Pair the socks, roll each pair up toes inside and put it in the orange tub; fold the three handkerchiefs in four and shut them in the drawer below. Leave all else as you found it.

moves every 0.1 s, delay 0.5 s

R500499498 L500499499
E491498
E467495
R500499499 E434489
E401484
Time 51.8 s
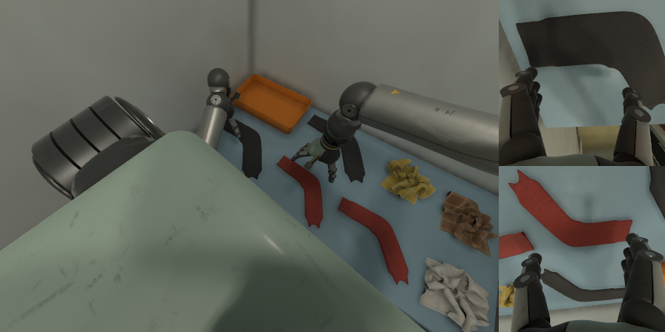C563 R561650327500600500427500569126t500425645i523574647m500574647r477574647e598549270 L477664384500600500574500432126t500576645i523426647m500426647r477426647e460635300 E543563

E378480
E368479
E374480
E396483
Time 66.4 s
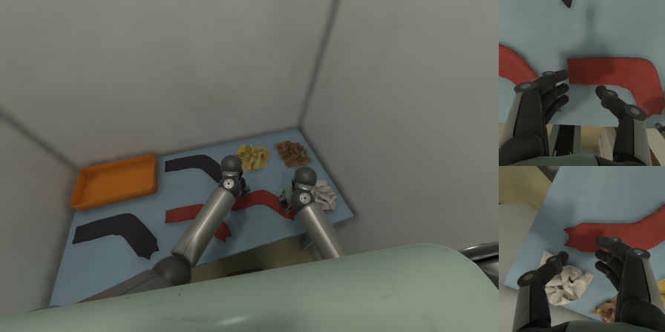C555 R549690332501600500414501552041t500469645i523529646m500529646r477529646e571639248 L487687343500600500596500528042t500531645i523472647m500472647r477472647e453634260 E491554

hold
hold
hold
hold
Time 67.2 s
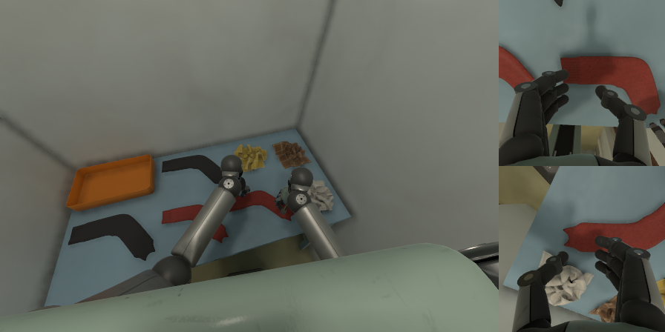C555 R546690331500600500414500552041t500469645i523529646m500529646r477529646e571639249 L487687343500600500596500528042t500531645i523472647m500472647r477472647e454634260 E491554

hold
R499499499 L499499499
R497499499 L497499498 B500498500
R495499498 L494499498 B500495500
R493499498 L493500498 B500493500
R492499498 L491500498 B500491500
R490500498 L489500497 B500489500
R487500497 L487499497 B500487500
R486499497 L486499497 B500486500
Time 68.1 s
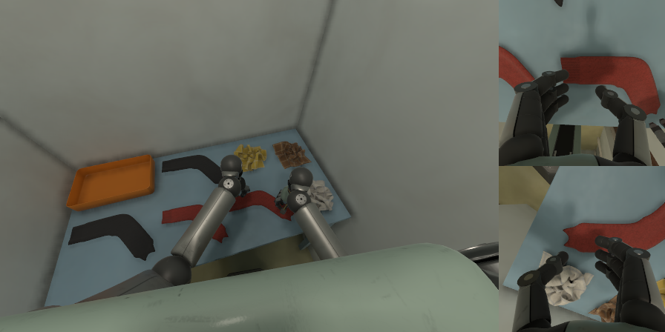C555 R545690331500600500414500552041t500469645i523529646m500529646r477529646e571639249 L487687343500600500596500528042t500531645i523472647m500472647r477472647e454634260 E491554

R486499497 L486499497 B500485500
R485499497 L485499496 B500485500
R485499497 L485499497 B500485500
R485499497 L486500497 B500486500
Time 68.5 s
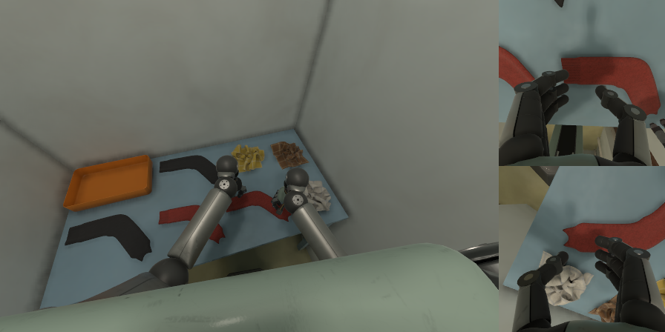C555 R542690331500600500414501552041t500469645i523529646m500529646r477529646e572639250 L484687342500600500596500528042t500531645i523471647m500471647r477472647e452635259 E491554

R486499497 L486500497 B500486500
R487499497 L487499497 B500487500
R488499497 L488499497 B500489500
R491499497 L491499497 B500491500
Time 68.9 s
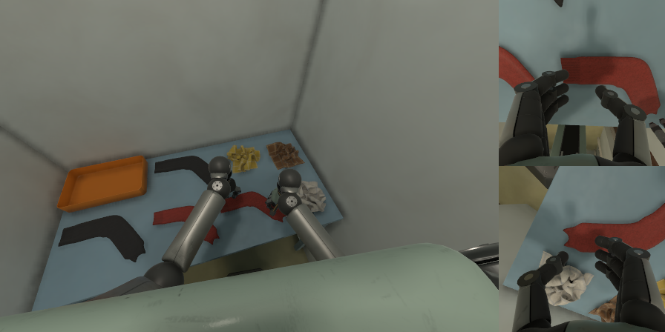C555 R535690330501600500414501552041t500469645i523529646m500529646r477529646e571639251 L477687341500600500596500528042t500531645i523471647m500471647r477472647e449636257 E491554

R492499498 L492499498 B500493500
R494499498 L495499498 B500495500
L497500499
hold
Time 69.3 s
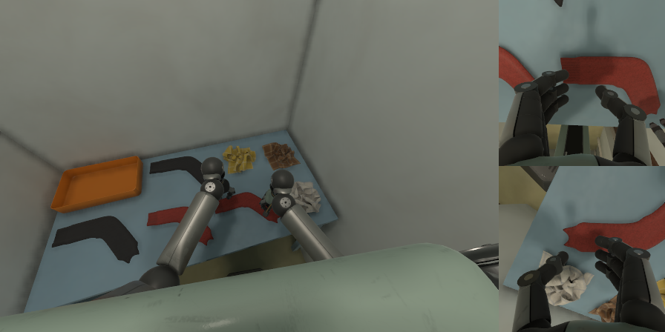C555 R529690329501600500414501552041t500469645i523529646m500529646r477529646e570639252 L471687340500600500596500528042t500531645i523471647m500471647r477471647e447636255 E491554

hold
hold
hold
hold
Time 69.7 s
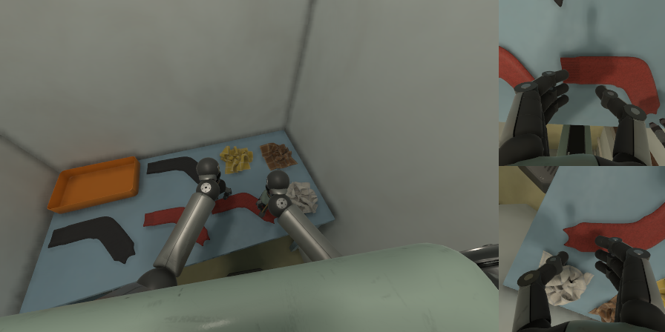C555 R526690328501600500414501552041t500469645i523529646m500529646r477529646e569639253 L468687340500600500596500528042t500531645i523471647m500471647r477471647e445637254 E491554

R500502499 L500503499
R499506499500501500500 L499508499500499500500
R498510500 L498512498
R497512500500502500500 L497515498500498500500
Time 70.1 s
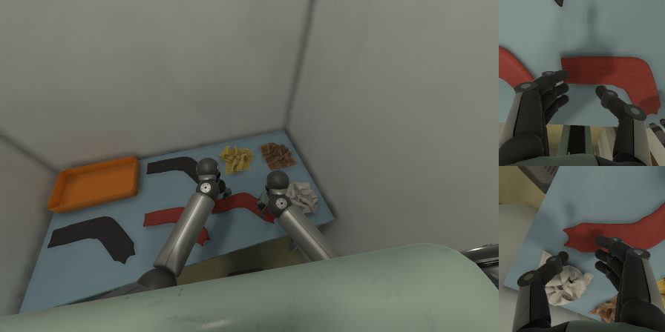C555 R526690328501600500414501552041t500469645i523529646m500529646r477529646e569639253 L468687340500600500596500528042t500531645i523471647m500471647r477471647e445637254 E491554

R497514500 L497518498
R497514500501502500500 L498519498501498500500
R497514500 L498517498
R498512499501501500500 L497514499500498500500
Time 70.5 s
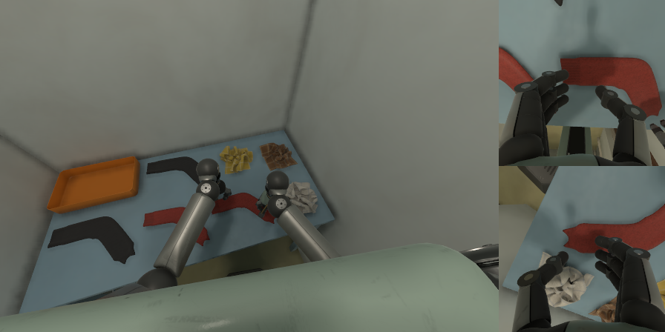C555 R526692328501600500415501552041t500469645i523529646m500529646r477529646e568640253 L467689340500600500596500528042t500531645i523471647m500471647r477471647e446637253 E491554

R498508499500501501500 L498511499
R499505500 L499508499
R499502500500501500500
R500500499
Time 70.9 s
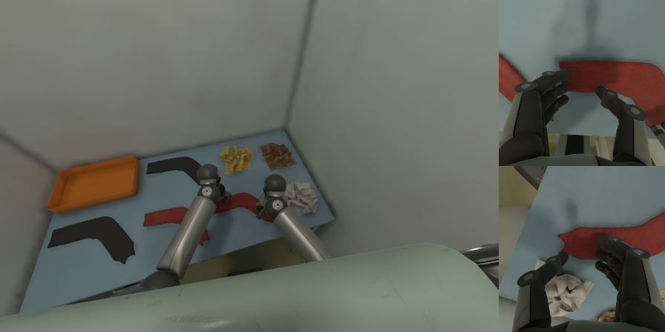C555 R525697329500600499416501554041t500469645i523529646m500529646r477529646e565640251 L467696339500600500595500530042t500531645i523471647m500471647r477471647e448637252 E491554

hold
hold
hold
R500501499 L500501499
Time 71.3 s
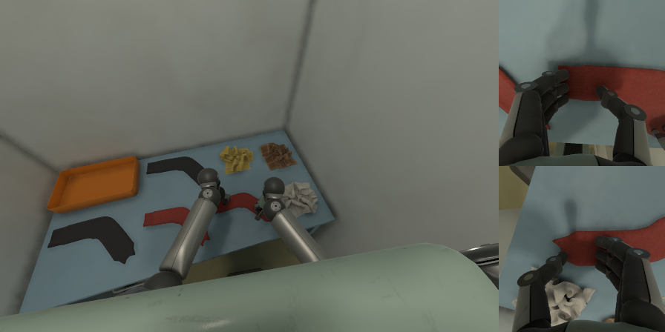C555 R524702329500600500417500556041t500469645i523529646m500529646r477529646e561640250 L466702339500600500595500532042t500531645i523471647m500471647r477471647e450637252 E491554

R500502499 L500502499
R500502499 L500502499
R500502499 L500502499
R500502499 L500503499
R500502499t500502500i500499500m500499500r500499500 L500503499t500498500i500502500m500502500r500502500
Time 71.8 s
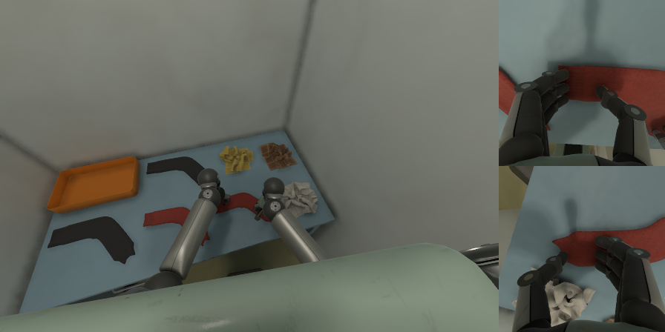C555 R524702329500600500417500556041t500469645i523529646m500529646r477529646e561640250 L465702339500600500595500532042t500531645i523471647m500471647r477471647e450637252 E491554

R500502499t500503499 L500503499t500496500
R499503500t500510498i500496500m500496500r500496500 Lt500490498i500505499m500505499r500505499
R499503500t500516496i500492499m500492499r500492499 Lt500484495i500508498m500508498r500509498
R500502500t500516495i500492498m500491498r500492498 L500502498t500487496
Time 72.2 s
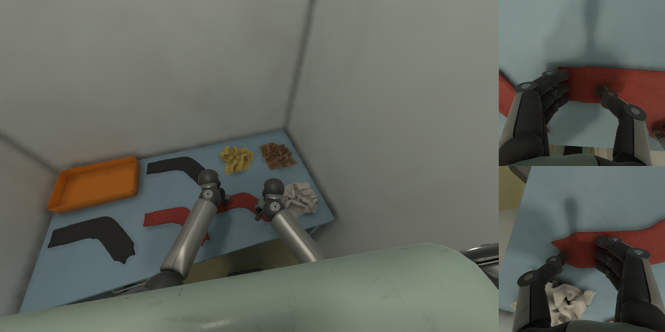C555 R524704329500600500417500556041t500469645i523529646m500529646r477529646e561640250 L466704339500600500595500532042t500531645i523471647m500471647r477471647e450637252 E491554

Rt500509498i500494499m500493499r500493499 Lt500494499i500505500m500505500r500505500
R501502498t500502500 Lt500500501
Rt500497502i500499501m500499501r500499501 L500502499t500503502
R501502498t500496502 Lt500503502r500500501
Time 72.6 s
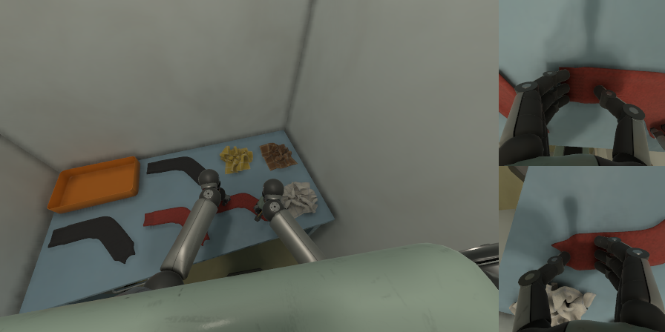C555 R524705329500600500417500556038t500472644i523527646m500527646r477527646e559640250 L465704340500600500595500532037t500528645i523473646m500473646r477473646e450637252 E491554

Rt500496502 Li500500501m500500501
Ri500500501m500501501 Lt500503501
Rt500497502r500501501
Ri500501501 Lt500502501
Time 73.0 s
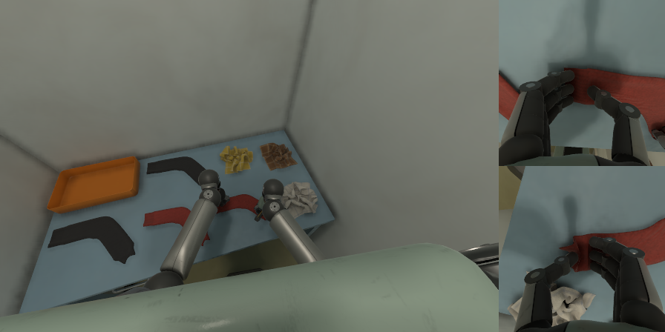C555 R524705329500600500417500556017t500485641i523520645m500519645r477520645e559640250 L466704340500600500595500532020t500518642i523480645m500480645r477480645e450637252 E491554

Rt500496501i500502501m500502501r500502501 L500502499t500503501i500499501m500499501r500498501
Rt500494501i500503501m500504501r500504501 Lt500504501i500497501m500497501r500497501
Rt500493501i500504501m500505501r500505501 Lt500505501i500496501m500496501r500496501
Rt500493501i500505501 L500502498t500505501i500495501r500495501
Rt500494501i500505501m500505501r500505501 L500502498m500495501
R500502499t500497502i500503501m500502501r500502501 Lt500501501i500498501m500498501r500498501
Rt500498501
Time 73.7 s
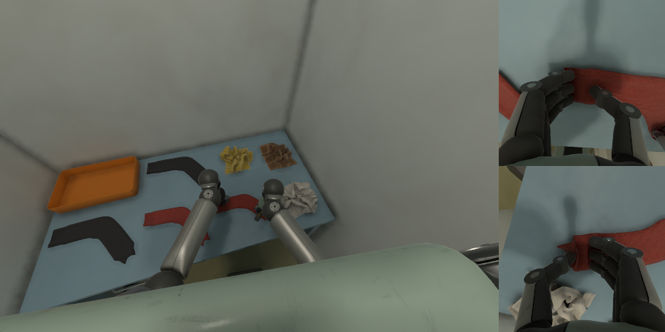C555 R524705330500600500417500556020t500481644i523520646m500519646r477520646e559640250 L465704340500600500595500532023t500521644i523480646m500480646r477480646e450637253 E491554

Rt500504500i500498500m500498500r500498500 Lt500499500i500501500m500501500r500501500
Rt500509498i500495499m500495499r500495499 Lt500495498i500503499m500503499r500503499
Rt500513496i500493498m500493498r500493498 Lt500491497i500505499m500505499r500505499
Rt500519493i500489497m500490497r500489497 Lt500486495i500507498m500508498r500507498
R501501498t500518492i500489497m500490497r500489497 L500502499t500482493i500510497m500510497r500510497
